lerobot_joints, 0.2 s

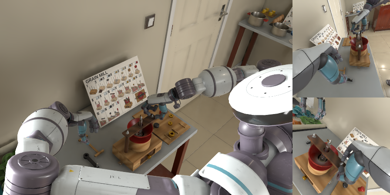R joints 92 66 -87 129 46 -55 56, 600 -177 969, 3 8 -100, 94 35 5, 11, tips 24 35 133, 26 77 136, 9 55 85. L joints 129 49 -128 97 -39 40 140, 678 161 1004, -27 -14 -95, -47 89 0, 56, tips 21 -20 153, 30 -97 155, 5 -96 155. Torso joints 498. Base. Camera -22 675 1992, 47 -59 -65, -72 -69 11
{"right_j1.pos": 92.1, "right_j2.pos": 65.8, "right_j3.pos": -86.7, "right_j4.pos": 129.5, "right_j5.pos": 45.5, "right_j6.pos": -55.1, "right_j7.pos": 55.8, "right_grip.pos": 9, "right_thumb_x.pos": 23.7, "right_thumb_y.pos": 34.7, "right_thumb_z.pos": 132.7, "right_index_x.pos": 26.3, "right_index_y.pos": 77.3, "right_index_z.pos": 135.8, "right_middle_x.pos": 8.8, "right_middle_y.pos": 54.7, "right_middle_z.pos": 84.7, "left_j1.pos": 128.6, "left_j2.pos": 48.6, "left_j3.pos": -127.7, "left_j4.pos": 97.3, "left_j5.pos": -38.7, "left_j6.pos": 40.4, "left_j7.pos": 139.8, "left_grip.pos": 47, "left_thumb_x.pos": 21.1, "left_thumb_y.pos": -19.7, "left_thumb_z.pos": 152.9, "left_index_x.pos": 29.6, "left_index_y.pos": -96.7, "left_index_z.pos": 154.7, "left_middle_x.pos": 5.4, "left_middle_y.pos": -96.2, "left_middle_z.pos": 154.6, "t1.pos": 497.8, "forward.pos": 0.0, "left.pos": 0.0, "turn_left.pos": 0.0}

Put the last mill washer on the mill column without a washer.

{"right_j1.pos": 93.7, "right_j2.pos": 66.6, "right_j3.pos": -85.2, "right_j4.pos": 130.5, "right_j5.pos": 48.2, "right_j6.pos": -57.1, "right_j7.pos": 55.6, "right_grip.pos": 9, "right_thumb_x.pos": 24.7, "right_thumb_y.pos": 35.6, "right_thumb_z.pos": 132.7, "right_index_x.pos": 26.3, "right_index_y.pos": 78.3, "right_index_z.pos": 134.8, "right_middle_x.pos": 8.8, "right_middle_y.pos": 54.7, "right_middle_z.pos": 92.7, "left_j1.pos": 128.6, "left_j2.pos": 48.6, "left_j3.pos": -127.7, "left_j4.pos": 97.4, "left_j5.pos": -38.8, "left_j6.pos": 40.3, "left_j7.pos": 139.8, "left_grip.pos": 47, "left_thumb_x.pos": 21.1, "left_thumb_y.pos": -19.4, "left_thumb_z.pos": 152.9, "left_index_x.pos": 29.6, "left_index_y.pos": -96.8, "left_index_z.pos": 154.7, "left_middle_x.pos": 5.5, "left_middle_y.pos": -96.6, "left_middle_z.pos": 154.6, "t1.pos": 497.9, "forward.pos": 0.1, "left.pos": 0.0, "turn_left.pos": 0.0}
